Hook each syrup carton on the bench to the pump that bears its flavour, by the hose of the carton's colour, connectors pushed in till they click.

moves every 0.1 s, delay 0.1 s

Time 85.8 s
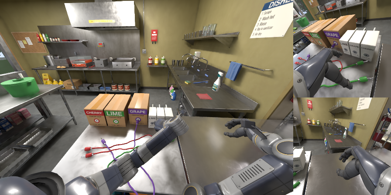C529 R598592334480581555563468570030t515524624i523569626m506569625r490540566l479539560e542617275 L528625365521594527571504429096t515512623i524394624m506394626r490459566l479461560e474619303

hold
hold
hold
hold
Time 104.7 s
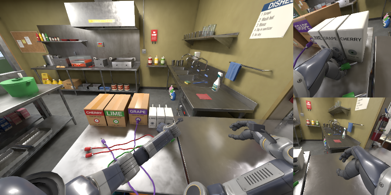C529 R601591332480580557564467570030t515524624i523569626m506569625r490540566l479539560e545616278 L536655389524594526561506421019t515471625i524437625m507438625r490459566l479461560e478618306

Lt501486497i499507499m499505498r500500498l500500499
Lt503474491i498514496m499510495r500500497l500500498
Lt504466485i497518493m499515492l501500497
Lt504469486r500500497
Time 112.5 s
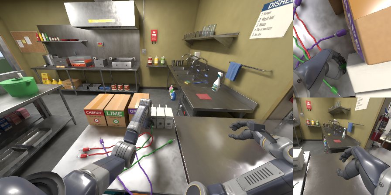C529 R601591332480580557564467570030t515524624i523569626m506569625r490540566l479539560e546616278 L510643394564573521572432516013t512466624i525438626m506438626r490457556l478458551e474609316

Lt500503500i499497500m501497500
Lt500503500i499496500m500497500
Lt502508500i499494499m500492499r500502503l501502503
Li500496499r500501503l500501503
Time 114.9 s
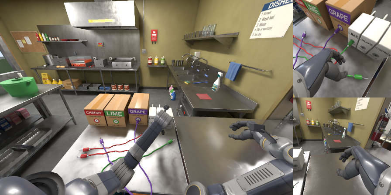C529 R601591332480580557564467570030t515524624i523569626m506569625r490540566l479539560e545616278 L524633364543589515577473442029t514475625i524431625m507431626r490460566l479460559e471625301

L519517487511520512500e492508492
L515519489510518510500e491509491
L513517490509516509500
L509513492507513507500
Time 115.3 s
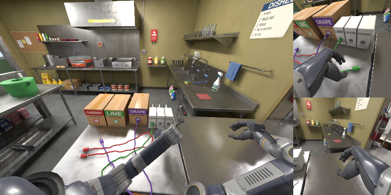C529 R601591332480580557564467570030t515524624i523569626m506569625r490540566l479539560e545616278 L532640359531593518559496419029t514475625i524431625m507431626r490460566l479460559e468628297

L506510494505509505500
L503505497503505502500
hold
L499499499500500500500
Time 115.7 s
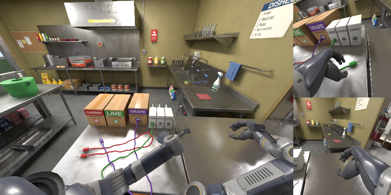C529 R601591332480580557564467570030t515524624i523569626m506569625r490540566l479539560e545616278 L534644357528594521548505413029t514475625i524431625m507431626r490460566l479460559e466630295

hold
L500499499
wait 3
L504507508500499500500
L509515516
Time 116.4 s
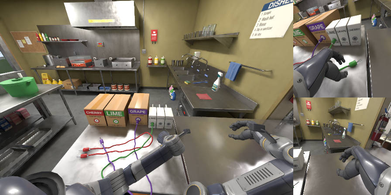C529 R601591332480580557564467570030t515524624i523569626m506569625r490540566l479539560e545616278 L535644358527594521549505413029t514475625i524431625m507431626r490460566l479460559e467629296

L511521517500499500500
L510523515
L506518508
L501511502
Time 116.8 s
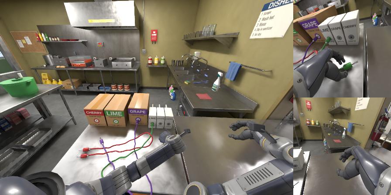C529 R601591332480580556564467570030t515524624i523569626m506569625r490540566l479539560e545616278 L539654365527594521550505414029t514475625i524431625m507431626r490460566l479460559e470628297

L499505499
hold
Lm499500500
Lt500495500i500504500m499505500
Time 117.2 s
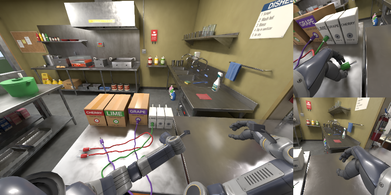C529 R601591332480580557564467570030t515524624i523569626m506569625r490540566l479539560e545616278 L540655365527594522550506414029t515475625i524431625m507431625r490460566l479460559e470628298

Lt500494500i500505500
Lt500494500i500505500m500505500
Lt500495500i500505500m500505500
L500503497t500494500i500505500m500505500
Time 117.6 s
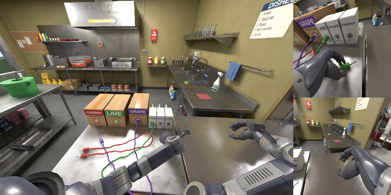C529 R601591332480580557564467570030t515524624i523569626m506569625r490540566l479539560e545616278 L540655366527594522550506414019t515470625i524436626m507435625r490460566l479460559e470628297

Lt500500499i500500499m500505500
Lt500496499i499503499m500501500
Lt501484495i498509498m499506498r500500499l500500499
Lt503471489i498514496m499511495r500500497l500500497
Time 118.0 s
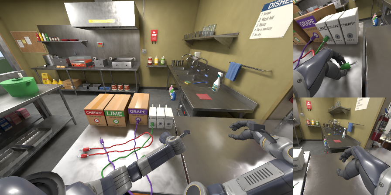C529 R601591332480580557564467570030t515524624i523569626m506569625r490540566l479539560e546616278 L540655366527594522550506414017t515469625i524437625m507437625r490460566l479460559e470628297

Lt505465484i497519493m499516493
Lr500500497l501500497
Lt505468485r500500497
Lr500500497l500499498
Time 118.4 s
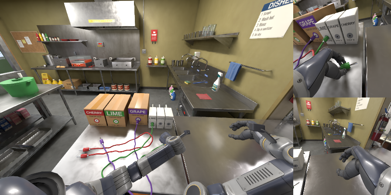C529 R601591332480580557564467570030t515524624i523569626m506569625r490540566l479539560e545616278 L540655366527594522550506414013t514466624i524438626m507437625r490460562l479460556e470628297

Lm498516493r500500497l500500498
hold
Lr500499497l500499498
hold
